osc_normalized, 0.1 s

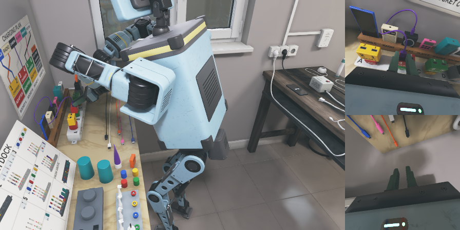R 557 -242 956, 33 -62 -71, 88 48 -1, 19. L 528 98 929, 71 50 -50, 57 -82 0, 19. Base. Camera -304 855 1580, 30 -76 -58, -93 -38 2

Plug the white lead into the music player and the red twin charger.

[-0.018, 0.022, -0.106, 0.000, 0.000, 0.000, 0.65, -0.044, -0.012, 0.035, 0.013, 0.032, -0.014, 0.66, 0.000, 0.000, 0.000]
